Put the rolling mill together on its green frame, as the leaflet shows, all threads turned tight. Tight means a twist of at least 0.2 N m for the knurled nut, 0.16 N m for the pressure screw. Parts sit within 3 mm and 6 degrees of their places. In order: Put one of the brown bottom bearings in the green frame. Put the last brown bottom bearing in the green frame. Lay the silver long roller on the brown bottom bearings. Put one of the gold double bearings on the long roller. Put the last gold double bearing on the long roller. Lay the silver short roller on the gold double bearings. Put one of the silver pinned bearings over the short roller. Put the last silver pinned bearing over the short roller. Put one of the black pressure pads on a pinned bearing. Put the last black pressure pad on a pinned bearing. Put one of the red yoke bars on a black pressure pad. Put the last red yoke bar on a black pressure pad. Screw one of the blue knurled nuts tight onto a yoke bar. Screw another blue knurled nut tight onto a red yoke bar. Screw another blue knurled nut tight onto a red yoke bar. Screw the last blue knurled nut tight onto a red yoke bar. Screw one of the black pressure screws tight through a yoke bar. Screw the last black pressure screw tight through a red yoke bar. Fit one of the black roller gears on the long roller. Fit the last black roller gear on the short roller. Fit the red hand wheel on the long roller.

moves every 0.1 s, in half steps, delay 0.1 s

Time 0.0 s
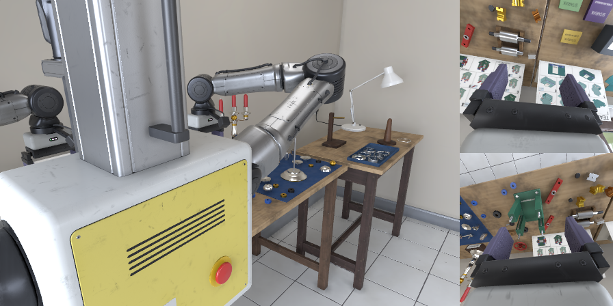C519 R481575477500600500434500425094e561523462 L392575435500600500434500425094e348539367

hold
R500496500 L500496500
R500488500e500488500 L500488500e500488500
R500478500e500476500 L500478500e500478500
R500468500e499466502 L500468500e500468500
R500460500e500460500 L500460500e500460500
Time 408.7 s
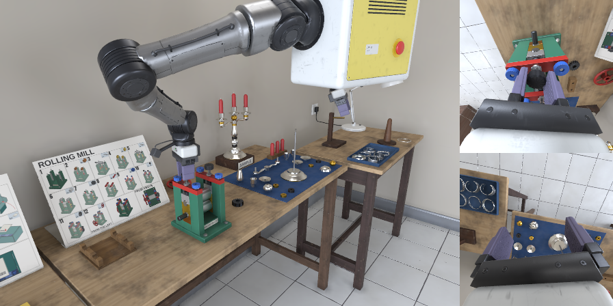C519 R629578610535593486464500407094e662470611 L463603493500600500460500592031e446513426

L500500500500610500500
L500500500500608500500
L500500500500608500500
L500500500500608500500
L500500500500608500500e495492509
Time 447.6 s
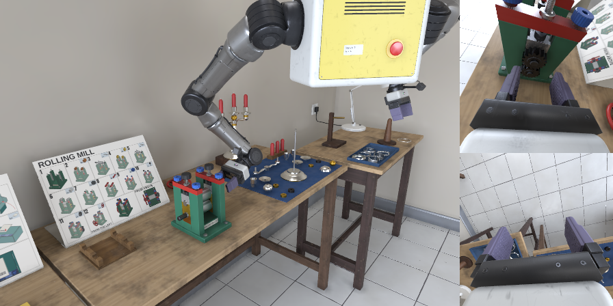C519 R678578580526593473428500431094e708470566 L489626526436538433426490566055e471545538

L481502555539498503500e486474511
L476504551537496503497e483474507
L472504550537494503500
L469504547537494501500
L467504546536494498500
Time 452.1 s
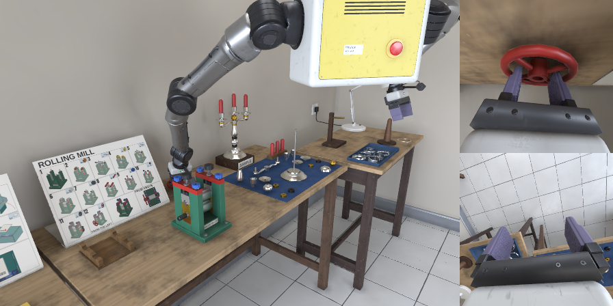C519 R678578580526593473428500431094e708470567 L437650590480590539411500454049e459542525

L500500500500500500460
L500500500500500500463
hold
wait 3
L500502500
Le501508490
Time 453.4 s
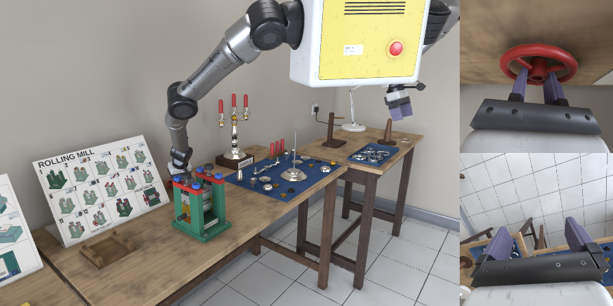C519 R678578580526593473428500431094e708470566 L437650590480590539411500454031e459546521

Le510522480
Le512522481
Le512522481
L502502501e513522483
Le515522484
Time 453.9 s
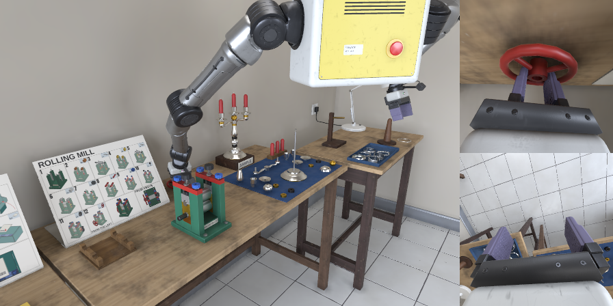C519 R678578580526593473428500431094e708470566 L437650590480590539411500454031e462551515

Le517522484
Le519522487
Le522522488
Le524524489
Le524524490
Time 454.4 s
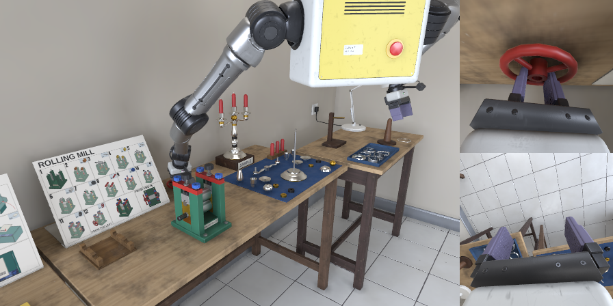C519 R678578580526593473428500431094e708470566 L437650590480590539411500454031e466557511

Le525522493
Le526522495
Le528522496
Le530522499
L502478501504496495500e514514481
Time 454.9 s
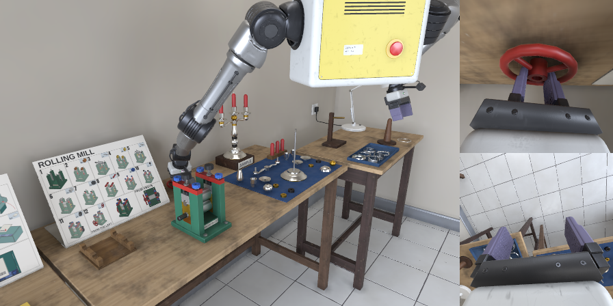C519 R678578580526593473428500431094e708470566 L437650590479590539411500454031e473563509

L502442501507490490500e491504455
L497410503511484485500
L497392503513480479500
L501390496514478473500
L499394483514478473500
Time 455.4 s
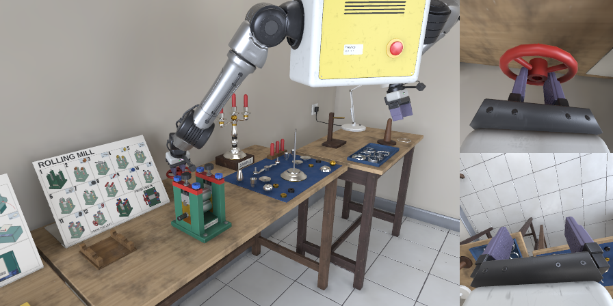C519 R678578580526593473428500431094e708470567 L437633590485589543418513444031e471564498

L496404463514478473500
L494412444515476471500
L493426427513476471500
L492440416511478470500
L492452410511480470500
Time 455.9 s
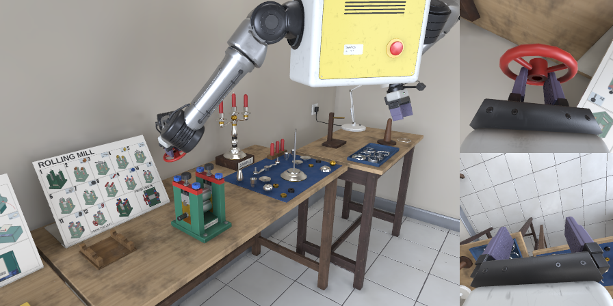C519 R678578580526593473428500431094e708470567 L437609577498585552439540432031e465560476

L491462405509480469500
L492472402507478469500
L493478400507478469500
L493486398508480467500
L493492398506480466500
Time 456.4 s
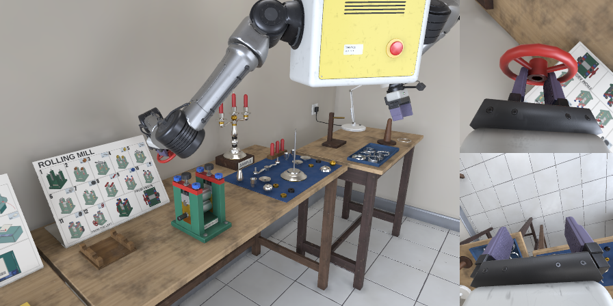C519 R678578580526593473428500431094e708470566 L434600551510580560467559426031e468555451

L493498398506480466500
L495502398504482466500
L496508396502482465500
L495510398502482465500
L499516399502484465500
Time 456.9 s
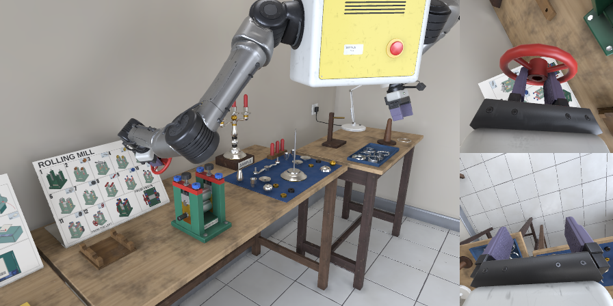C519 R678578580526593473428500431094e708470567 L433599525522572566498567426031e479552434

L501522400502484467500
L501528400500484466500
L502532402498486464500
L506540406498486464500
L510548411498486464500
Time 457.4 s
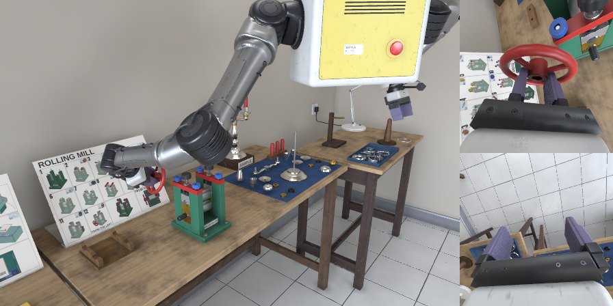C519 R678578580526593473428500431094e708470567 L433606495534562571534562429031e486551427

L519558418496488463500
L521566429494490465500
L528578450494490465500
L537586476495490463500
L541584502494492465500
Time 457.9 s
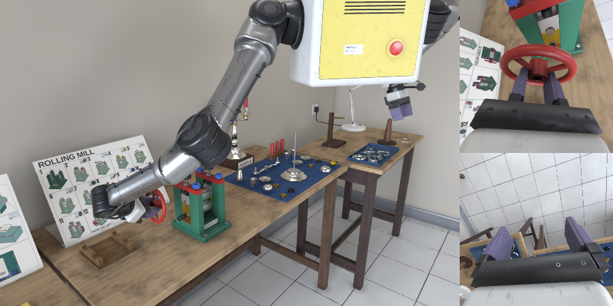C519 R678578580526593473428500431094e708470567 L438623474545550574560544434031e485554431

L541572523493494469500
L533548529494496479500
L525522527
L514504515
L506496506
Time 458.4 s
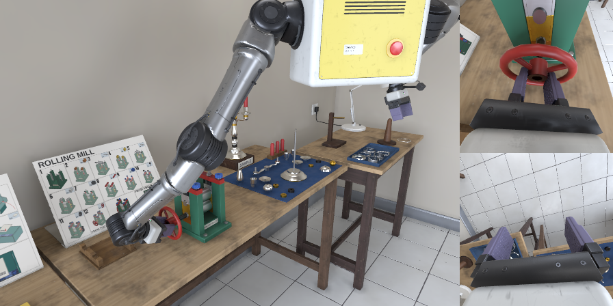C519 R678578580526593473428500431094e708470567 L448639478551543575572526436031e483562445

hold
hold
hold
hold
L504498507
L511498514
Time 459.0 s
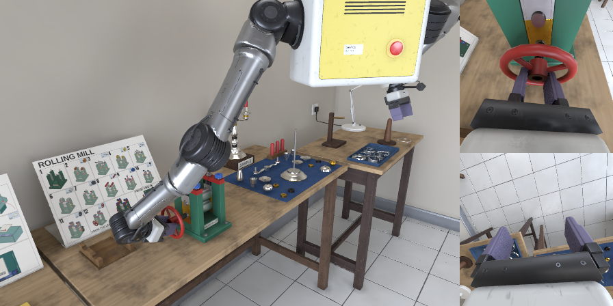C519 R678578580526593473428500431094e708470567 L449639479551543575572526436031e484562443

L512498514
L509498511
L504498507502500499500
hold
hold
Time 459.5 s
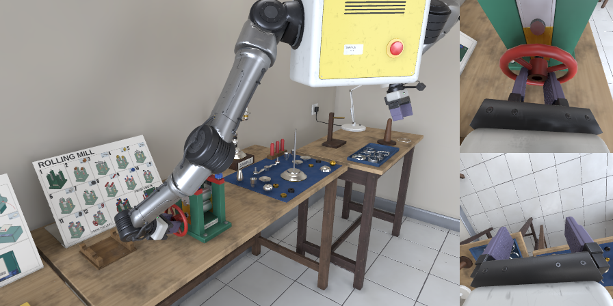C519 R678578580526593473428500431094e708470567 L452639482551543574572526436031e487563442

hold
hold
L505498506
L511498514
L514498517
L512498516
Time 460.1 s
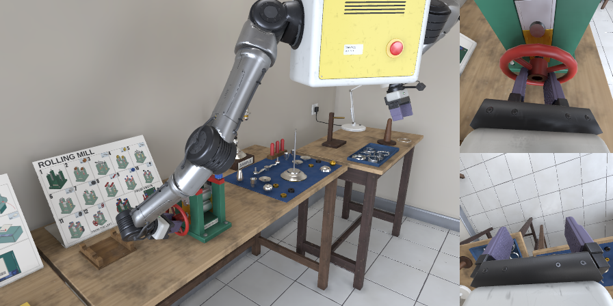C519 R678578580526593473428500431094e708470567 L453639483551542575572526436031e488563442

L511498514
L511498514
hold
L501498502
hold
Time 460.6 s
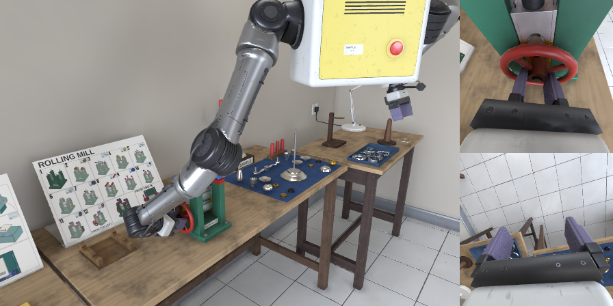C519 R678578580526593473428500431094e708470567 L456639487551542575572526436031e491564441

hold
L501500502500500500510
hold
hold
hold
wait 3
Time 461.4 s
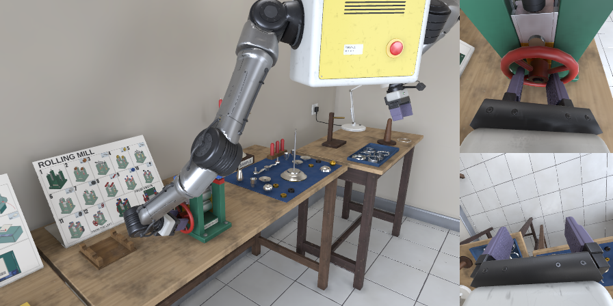C519 R678578580526593473428500431094e708470567 L456639487551542575572526436041e491564441

hold
hold
L484500483
L470498468500500500514
L464486462
L465472462500500500540
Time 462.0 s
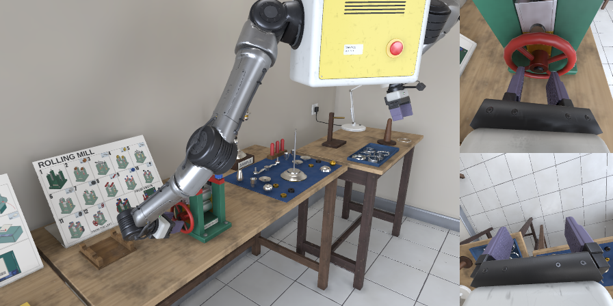C519 R678578580526593473428500431094e708470567 L452639483551542575572526436041e488563442

L466448460500500500540
L466428460500500500540
L467422463500500500537
L472426469
L481450480
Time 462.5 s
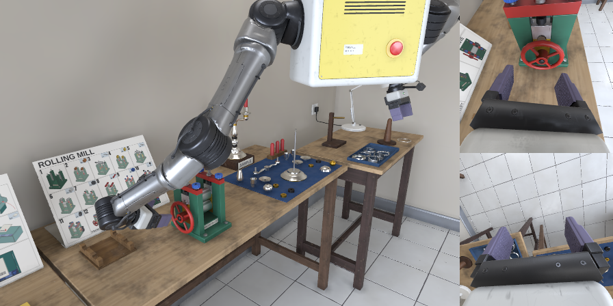C519 R678578580526593473428500431094e708470567 L443622472551542575572526436080e485555433

L491474489
L497490495
hold
hold
hold
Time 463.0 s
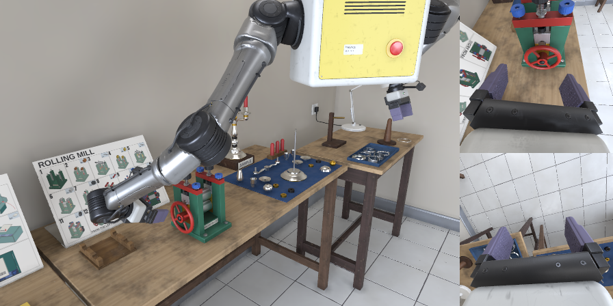C519 R678578580526593473428500431094e708470567 L441617470551542575572526436094e485552428

hold
hold
hold
hold
hold
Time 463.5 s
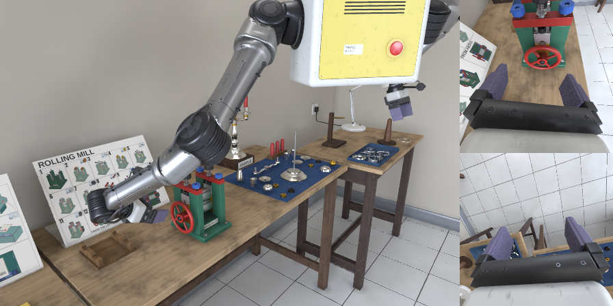C519 R678578580526593473428500431094e708470567 L441617470551542575572526436094e485552429

hold
hold
hold
hold
hold
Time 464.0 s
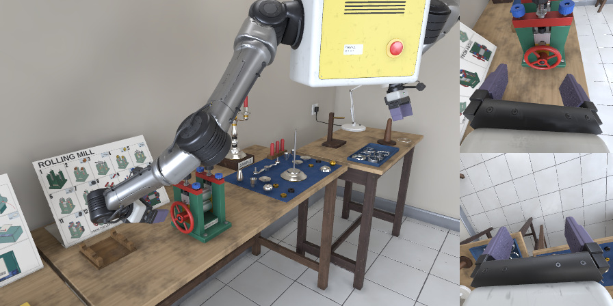C519 R678578580526593473428500431094e708470567 L441617470551542575572526436094e485552429

done
